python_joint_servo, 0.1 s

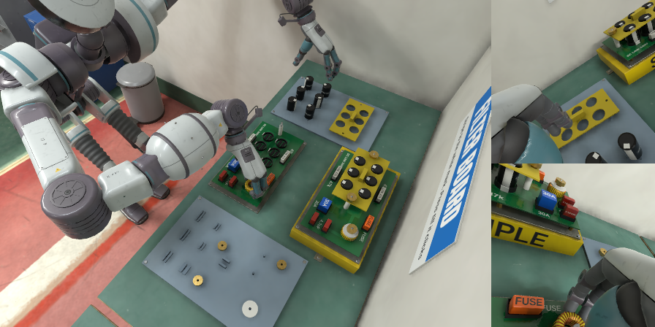R joints 129 26 -92 107 56 -101 108, 763 0 854, 0 0 -100, 87 -50 0, 39, tips 21 27 153, 34 86 154, 9 86 154. L joints 19 110 19 108 90 -50 31, 722 487 972, 0 -1 -100, -100 0 0, 119, tips 21 14 152, 30 -130 154, 6 -130 154. Torso joints 268. Base. Camera 1031 -477 1721, -31 50 -81, 84 54 2
right.servo_j([2.247, 0.458, -1.608, 1.870, 0.985, -1.762, 1.884])
right.gripper.move(0.039)
right.move_thumb(0.021, 0.027, 0.153)
right.move_index(0.034, 0.086, 0.154)
right.move_middle(0.009, 0.086, 0.154)
left.servo_j([0.325, 1.927, 0.326, 1.890, 1.576, -0.877, 0.547])
left.gripper.move(0.119)
left.move_thumb(0.021, 0.014, 0.152)
left.move_index(0.030, -0.130, 0.154)
left.move_middle(0.006, -0.130, 0.154)
torso.move(0.268)
base.move(0.000, 0.000, 0.000)

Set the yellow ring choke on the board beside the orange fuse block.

right.servo_j([2.239, 0.459, -1.614, 1.873, 0.974, -1.756, 1.891])
right.gripper.move(0.024)
right.move_thumb(0.022, 0.040, 0.150)
right.move_index(0.033, 0.079, 0.153)
right.move_middle(0.009, 0.080, 0.153)
left.servo_j([0.326, 1.927, 0.326, 1.891, 1.576, -0.878, 0.548])
